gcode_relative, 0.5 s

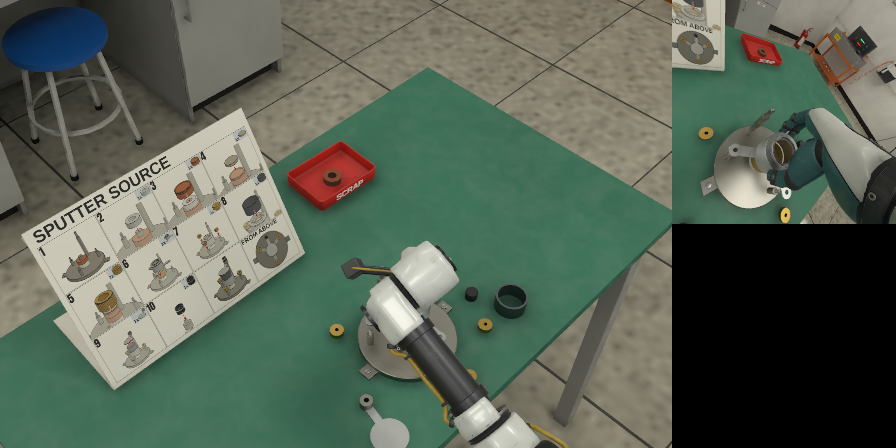R 536 -443 116, 0 0 -100, 64 -77 0, 57, tips 15 10 124, 24 81 125, 6 82 125, -10 42 56, -22 42 51. Base. Camera 35 178 1166, 50 -45 -74, -68 -73 -1

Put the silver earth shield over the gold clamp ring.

G91 G1 X-0.1 Y-0.6 Z-12.7 A0.0 B0.0 C0.0 S42.2
